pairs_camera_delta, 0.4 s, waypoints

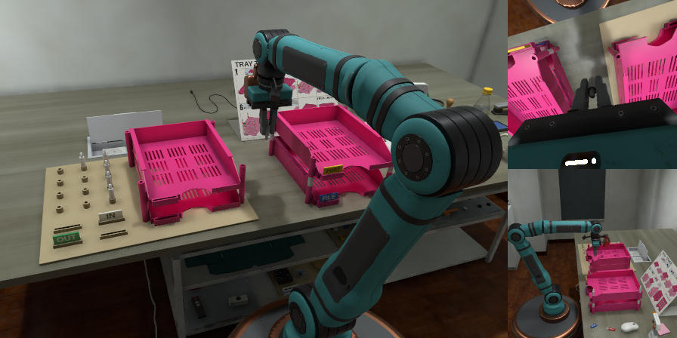R 36 -108 1146, -5 86 51, -94 13 -31, 14. Camera 734, 4 -85 -52

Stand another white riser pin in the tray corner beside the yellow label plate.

position x=+114 y=+16 z=-3 rotation rx=+0.2 ry=+0.3 rz=-0.7 grip=-14
